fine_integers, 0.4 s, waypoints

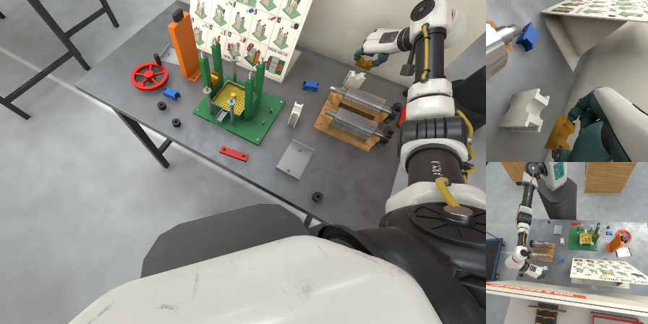R 572 -588 73, 31 -29 -91, 69 72 0, 20, tips 15 22 124, 15 71 125, 7 45 63, -10 42 57, -22 41 51. Base. Camera 93 -23 565, 40 -12 -91, -25 -97 2
57215,-58825,7297,10120,25306,-2260,2021,1484,2248,12395,1485,7059,12490,662,4479,6288,-974,4159,5657,-2173,4141,5097,0,0,0

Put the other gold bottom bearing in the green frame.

57152,-58807,11279,10124,25327,-2276,501,1621,4536,11783,1816,4792,11802,664,4461,6343,-986,4173,5647,-2124,4102,5121,-7,23,-3
